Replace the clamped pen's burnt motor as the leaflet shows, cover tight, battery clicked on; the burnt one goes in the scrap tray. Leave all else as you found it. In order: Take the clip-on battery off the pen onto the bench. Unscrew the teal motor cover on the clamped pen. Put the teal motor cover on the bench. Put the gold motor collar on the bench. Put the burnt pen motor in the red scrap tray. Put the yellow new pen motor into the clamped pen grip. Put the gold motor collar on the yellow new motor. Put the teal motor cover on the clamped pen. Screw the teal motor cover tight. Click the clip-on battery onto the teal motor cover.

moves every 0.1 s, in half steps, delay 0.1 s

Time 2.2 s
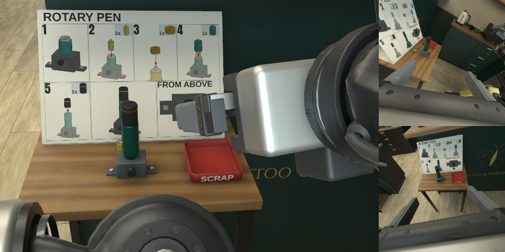C532 R515544326475551582595498531110e565577269 L397568379593534517524481405110e334588310

hold
R500498511497500500500
R500494530496502498500
R498492557492502497500
R495490580487504495495
R492494594486504497500
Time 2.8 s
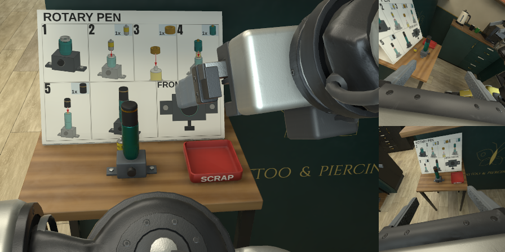C532 R515542336477556580595498530105e567570271 L397568379592534517524481405110e334588310

R487498601483504496496
R482506604483506496500e515440625
R476514604485506495494e501470657
R473520601486504497500e480502679
R468526598485504498493e459526677
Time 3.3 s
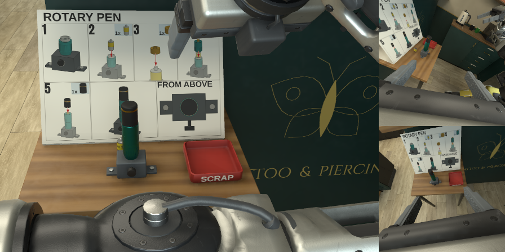C532 R510544363482569570597498526095e571553301 L397568379592534517524481405110e334588310

R462534595486506497500e446530645
R458540590486506497492e450514603 Le499500499
R457542586486506497500e456502576 Le500502500
R455544584486506497492e459498562 Le503502503
R453550582486504497500e454500556
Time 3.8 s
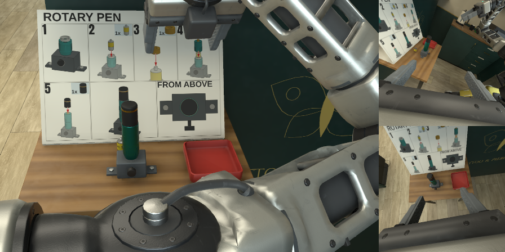C532 R499555389487579560598499522072e559558336 L397568379592534517524481405110e334588310

R452554577487504498491e451512556
R450556576489504497500
R449560571489504497493
R451558564489504500500
R454554556492502500496
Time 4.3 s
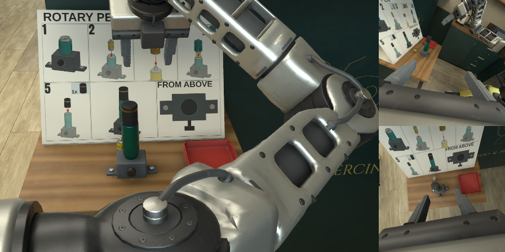C532 R485570409492587549598499518056e544561352 L397568379592534517524481405110e334588310

R461546547493502498500
R469536537494502500500
R481522523497502500500
R493510510
hold
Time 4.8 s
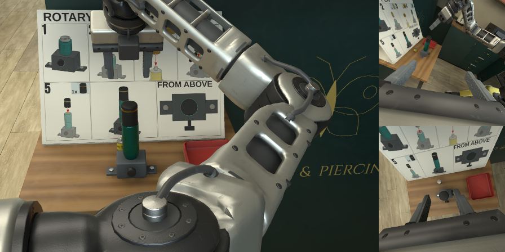C532 R477581419493590544599500516052e534564359 L397568379592534517524481405110e334588310

hold
R500502500
R499514499
R500530497
R501552499499500501500
R501566499
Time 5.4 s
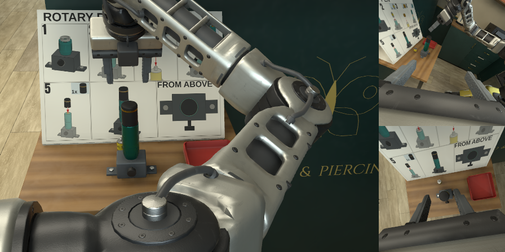C532 R477584419493589544599500516052e534566359 L397568379593534517524481405110e334588310

R501566499
R499558499
R500544500
R500530500
R500514500
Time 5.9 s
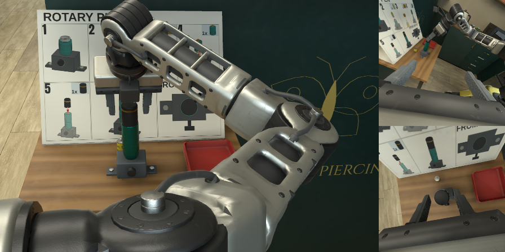C532 R477600419493590544599500516052e537573356 L397568379593534517524481405110e334588310

R500504500
hold
R500500500500500500460
R500500500500500500460
R500500500500500500460
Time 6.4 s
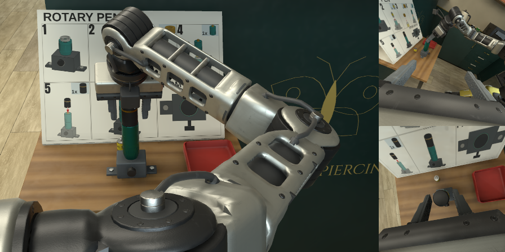C532 R477602419493590544599500516032e537573355 L397568379593534517524481405110e334588310

R500500500500500500490
R500500500500500500490
R500500500500500500490
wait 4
R500484500
R496468501500498500500
R479456506503496500500
R456466514503492500500
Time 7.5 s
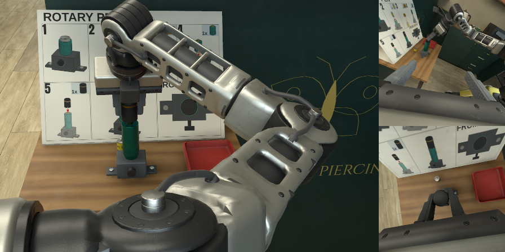C532 R476598419492590544599500517030e536572356 L397568379592534517524481405110e334588310

R432498524500488500500
R418522529500484500500
R418540529500484500500
R424552527501486501500
R438568522501490501500
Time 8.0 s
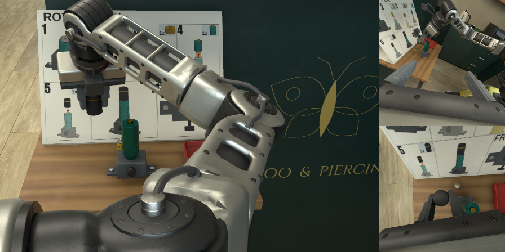C532 R456602426487590542596500529030e522572363 L397568379592534517524481405110e334588310

R453580516501492501500
R467588511501494501500
R480588508500496500500
R490576504
R497558500
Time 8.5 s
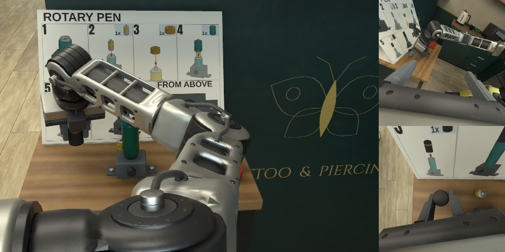C532 R446624429484590541594500535030e512581364 L397568379592534517524481405110e334588310

R499540499
R500526500
hold
R500502500
hold
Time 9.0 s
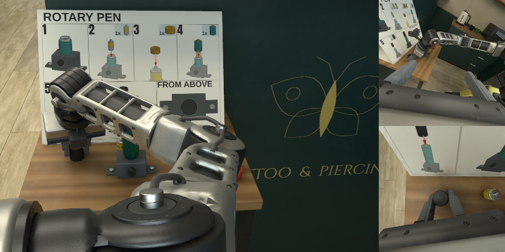C532 R446632429484590541594500535030e511585362 L397568379592534517524481405110e334588310

hold
R500500500500498500522
hold
hold
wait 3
R501482499
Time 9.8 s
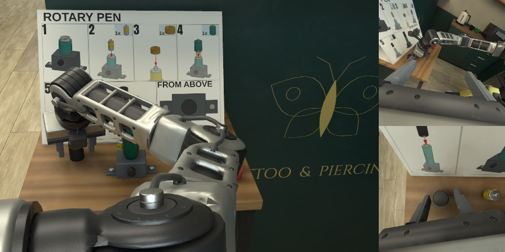C532 R446632429484590541593500536052e511585362 L397568379593534517524481405110e334588310

R501460499
R501436501
R503422500500502500500
R510408496496506498500
R520408492492510497500
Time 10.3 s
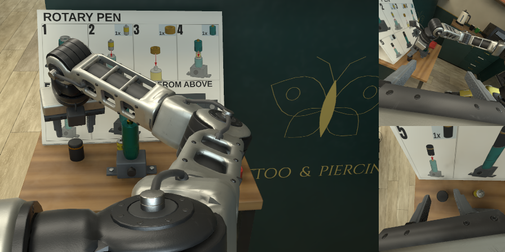C532 R447617429485590541594500535052e512580364 L397568379593534517524481405110e334588310

R536426489485518495500
R550452484479524495500
R555474480476526495500
R555488480476528495500
R553492481478528496500
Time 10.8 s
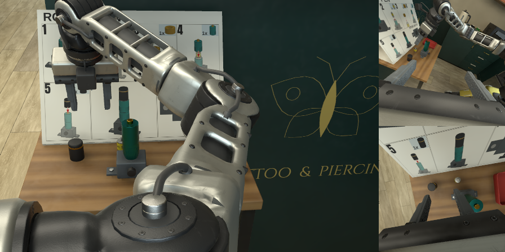C532 R459602425495596527599501515052e513570366 L397568379593534517524481405110e334588310

R552492479477526499500
R552494479477526499500e519486497
R550496481477528499500e523478495
R546504482479528501500e524480494
R540518485483528502500e524488494
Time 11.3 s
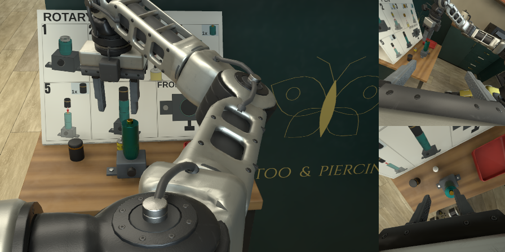C532 R473600420501600507599500488052e518566365 L397568379593534517524481405110e334588310

R523544490489528502500
R507562496496526501500
R500556500500516500500
R499536501500508500500
R500518500500502500500
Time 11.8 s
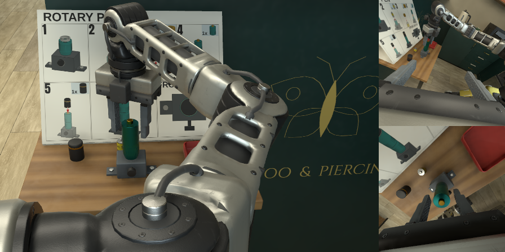C532 R477612418500600500595500468052e522569364 L397568379592534517524481405110e334588310

R500506500
hold
hold
R500500500500500500460
R500500500500500500460
R500500500500500500460
